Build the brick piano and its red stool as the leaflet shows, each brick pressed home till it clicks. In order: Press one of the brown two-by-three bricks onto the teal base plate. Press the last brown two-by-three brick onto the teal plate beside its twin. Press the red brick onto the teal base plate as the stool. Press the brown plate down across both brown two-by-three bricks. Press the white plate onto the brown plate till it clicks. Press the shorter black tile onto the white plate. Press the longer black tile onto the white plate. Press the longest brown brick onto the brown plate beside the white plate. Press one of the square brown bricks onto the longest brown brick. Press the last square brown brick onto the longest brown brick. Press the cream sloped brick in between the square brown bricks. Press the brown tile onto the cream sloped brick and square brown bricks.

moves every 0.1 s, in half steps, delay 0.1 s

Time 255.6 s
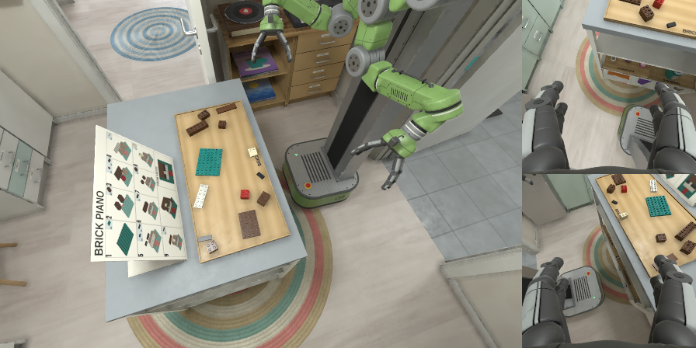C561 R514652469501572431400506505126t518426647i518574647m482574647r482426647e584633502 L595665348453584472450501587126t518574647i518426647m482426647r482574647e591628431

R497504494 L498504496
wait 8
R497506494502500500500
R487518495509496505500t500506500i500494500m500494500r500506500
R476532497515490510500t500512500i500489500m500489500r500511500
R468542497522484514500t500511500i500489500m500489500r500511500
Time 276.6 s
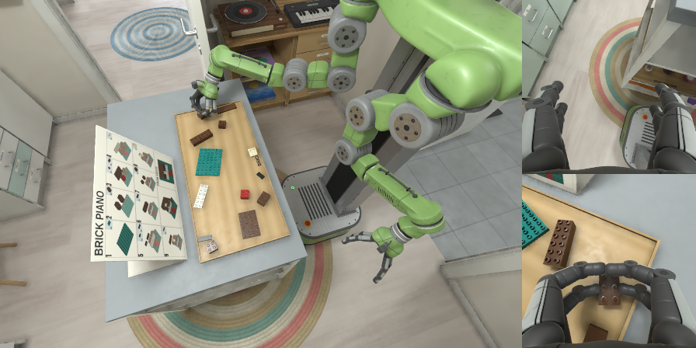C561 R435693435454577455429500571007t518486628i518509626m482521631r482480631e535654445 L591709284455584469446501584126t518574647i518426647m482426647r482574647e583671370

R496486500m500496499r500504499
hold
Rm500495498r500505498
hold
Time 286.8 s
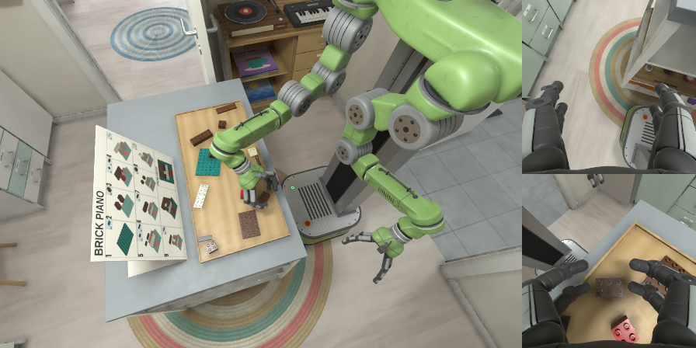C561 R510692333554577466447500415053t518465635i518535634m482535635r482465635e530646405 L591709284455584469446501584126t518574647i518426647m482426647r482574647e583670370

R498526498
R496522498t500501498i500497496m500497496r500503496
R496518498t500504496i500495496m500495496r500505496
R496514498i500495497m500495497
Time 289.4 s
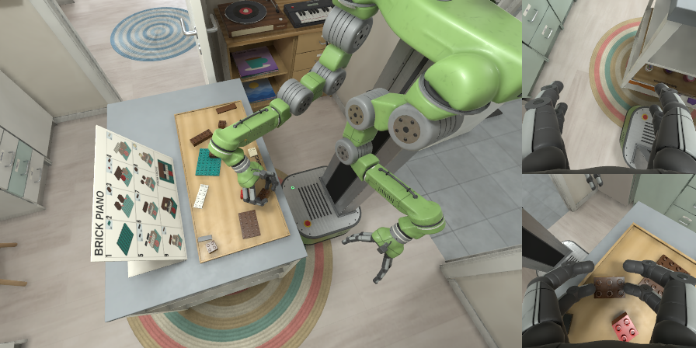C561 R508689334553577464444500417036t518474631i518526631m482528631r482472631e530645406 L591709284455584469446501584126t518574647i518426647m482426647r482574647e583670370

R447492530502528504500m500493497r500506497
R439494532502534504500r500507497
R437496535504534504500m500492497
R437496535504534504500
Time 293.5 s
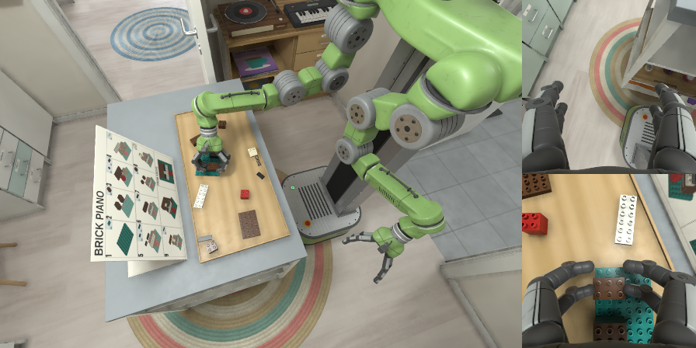C561 R456697363498587451400499503036t518474631i518526631m482527630r482471629e525650421 L592709284454583469446501584126t518574647i518426647m482426647r482574647e583670370

Rm500482493
Rr500522493
Rm500481494
R498530500r500523493
R498520500r500524493
R496508500t500496500i500504500m500485495r500520495
R496506500t500492503i500509504m500489500r500516500
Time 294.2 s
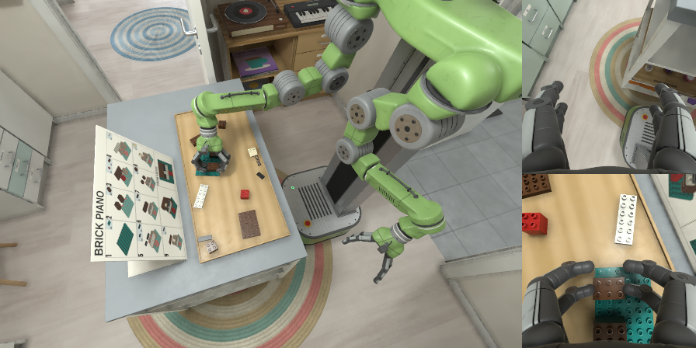C561 R456697364498587451400499503036t518474631i518526631m482528631r482472630e525650421 L591709284454584469446501584126t518574647i518426647m482426647r482574647e583670370

R496506500t500497500i500503500m500485495r500518494
R498504500t500495502i500506503m500490500r500513499
R498502502t500498502i500502500m500490497r500512496
R496500504t500494506i500507507m500495506r500506506
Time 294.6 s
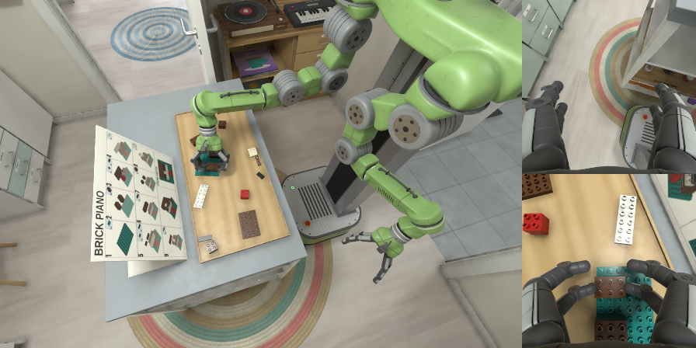C561 R456696364499587451400500503049t518468633i518533633m482529633r482474633e525649422 L591709284455584469446501584126t518574647i518426647m482426647r482574647e583670370

R494496505t500497505i500501501m500493499r500507499
R494492505t500496505i500505506m500499507r500500507
R498490500t500498505i500499500m500503501r500495502
R511478487498500498500t500505498i500495494m500507500r500490501
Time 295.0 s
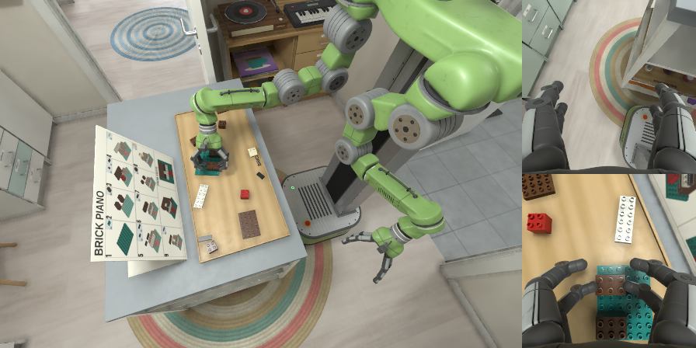C561 R456694365499587451400500503059t518462639i518538638m482528639r482474639e525648422 L591709284455584469446501584126t518574647i518426647m482426647r482574647e583670370

R527470471494500499500t500508490i500495493m500509500r500488500
R545476453492500501500i500496494m500508501
R560488437490500499500t500501497i500499501m500500499r500499500
R565500433488500499500t500504500i500491499m500487496r500513497
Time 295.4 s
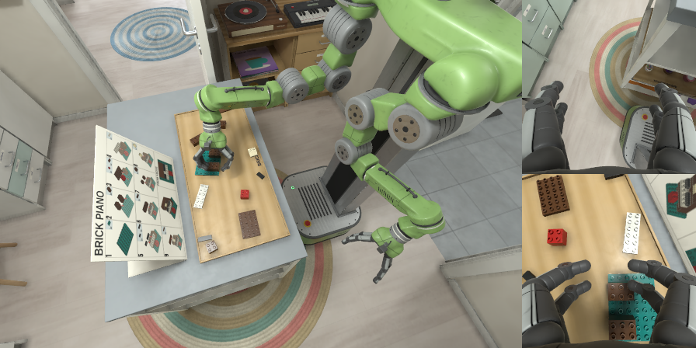C561 R465688358498585447400500503046t518470631i518532631m482537639r482463639e532649421 L591709284455584469446501584126t518574647i518426647m482426647r482574647e583670370

R565506433488502499500t500500499i500498499m500496493r500503493e563532508 Le491496491
R564508435488502499500m500499493r500500493e559538508 Le491494491
R560510439490500499500m500502496r500497494
R551514448490500499500t500499501i500499499m500501500r500499500
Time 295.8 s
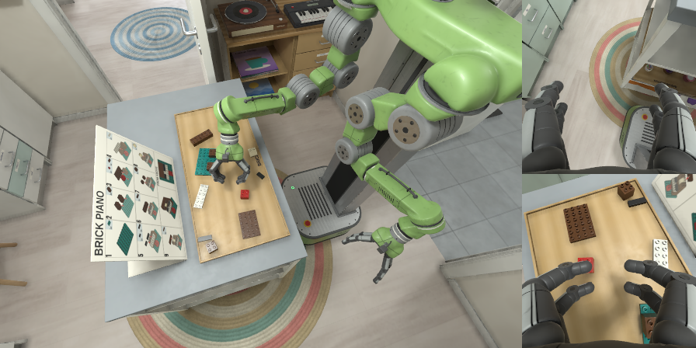C561 R480688343497580440400500504043t518470630i518529631m482531632r482468633e542655421 L591709284455584469446501584126t518574647i518426647m482426647r482574647e583670370

R540516458492500499500t500506500i500488496m500489497r500512497
R523522473t500499500i500501500m500499499r500502499
R511522487t500499499
R502516496498500500500
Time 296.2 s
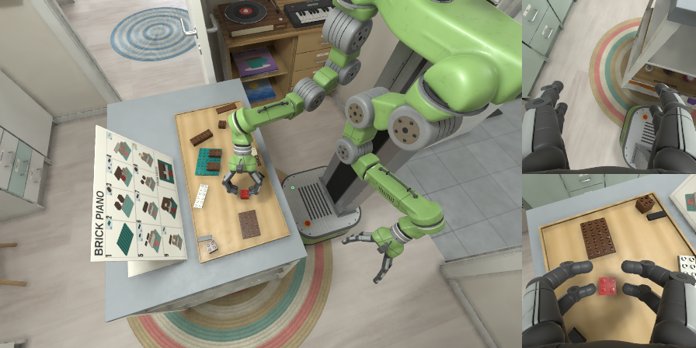C561 R488691335498577437400501504038t518471631i518525629m482526630r482473630e545657421 L591709284455584469446501584126t518574647i518426647m482426647r482574647e583670370

hold
hold
R496504498
R496506498
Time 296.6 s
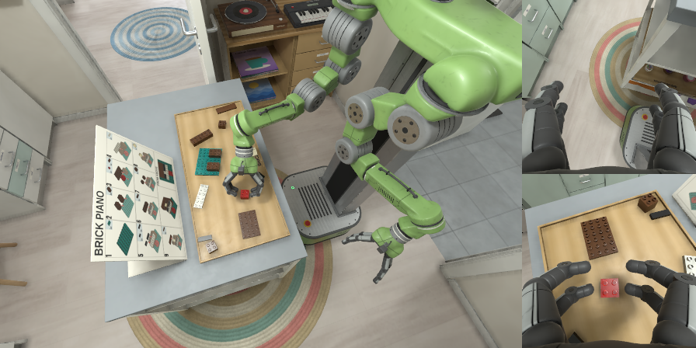C561 R488692335497577436400500504044t518470630i518530630m482530630r482470631e546658421 L591709284455584469446501584126t518574647i518426647m482426647r482574647e583670370

R496514498500498500500
R496524500498496500500
R496526500
R498522498t500504500i500498500m500498500r500503500
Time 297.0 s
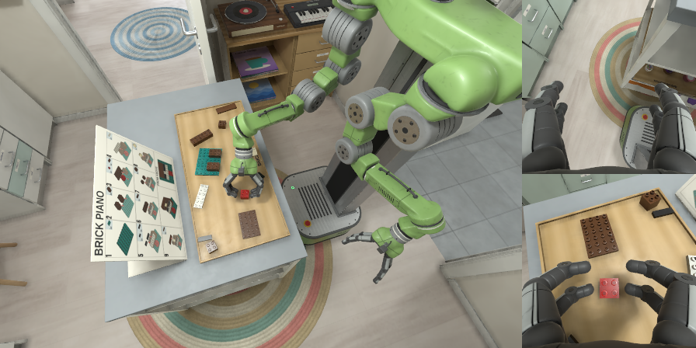C561 R488695335498576436400500503044t518470630i518530630m482530630r482470631e546659422 L591709284455584469446501584126t518574647i518426647m482426647r482574647e583670370

R498518498t500510500i500492500m500492500r500508500
R496514498t500507500i500494500m500494500r500506500
R496510498t500503499i500494498m500494498r500506498
Rt500497500i500499500m500499500r500502500
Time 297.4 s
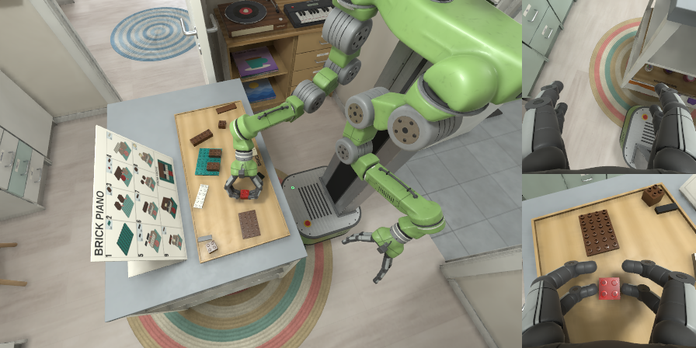C561 R488697335498576435400500503030t518478630i518523630m482523630r482477630e546660422 L591709284455584469446501584126t518574647i518426647m482426647r482574647e583670370

Rt500500501i500496501m500496501r500504501
Rt500502501r500504501
Rt500504500i500496500m500496500
Rt500505500i500497500m500500499r500500499
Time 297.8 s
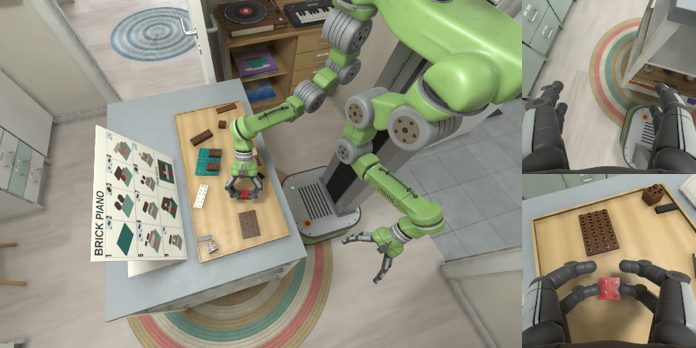C561 R488697335498576435400500503025t518478631i518520631m482521631r482480631e546660422 L591709284455584469446501584126t518574647i518426647m482426647r482574647e583670370

Rt500502498i500495497m500494497r500506497
hold
R496498500t500501499i500495498m500492498r500508498
R496490500t500502499i500496499m500491497r500509497
